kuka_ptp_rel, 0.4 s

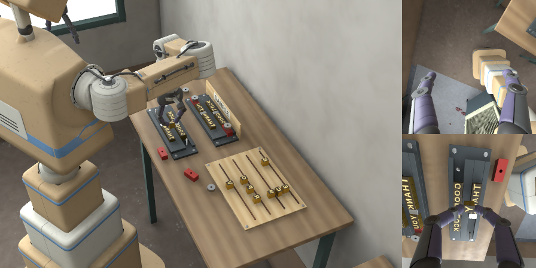R joints 89 17 -108 92 -72 -2 11, 384 -167 67, -1 0 -100, -89 45 1, 17, tips 0 -17 146, 0 16 146. L joints 136 41 -123 118 -74 28 -109, 347 300 275, 0 0 -100, 0 -100 0, 126, tips 0 75 146, 0 -74 147. Torso joints 549. Base. Camera -629 -1043 1239, 59 44 -68, 59 -81 0

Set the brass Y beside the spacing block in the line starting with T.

R: PTP_REL {A1 -2.64, A2 -12.64, A3 -0.39, A4 -16.17, A5 0.60, A6 2.34, A7 -0.38}
R: GRIP(1.9)
L: PTP_REL {A1 0.01, A2 -0.03, A3 0.04, A4 0.05, A5 0.00, A6 0.01, A7 0.09}
